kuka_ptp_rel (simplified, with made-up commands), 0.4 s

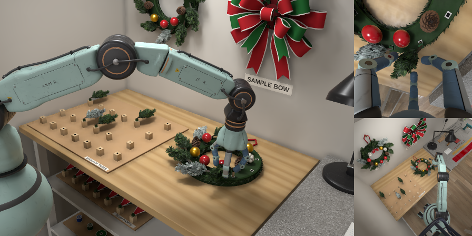R joints 50 59 52 5 69 50, 434 -502 78, -1 5 -100, -20 -98 -5, 50, tips 0 -44 147, 23 15 144, -23 16 144. Torso joints 320. Base. Camera -408 -904 690, 73 52 -43, 59 -81 3

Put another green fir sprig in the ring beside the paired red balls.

PTP_REL {A1 -0.71, A2 4.06, A3 -6.75, A4 -1.97, A5 5.46, A6 2.12}
GRIP(35.0)
SET_middle({middle_x -0.7, middle_y 1.1, middle_z 1.0})
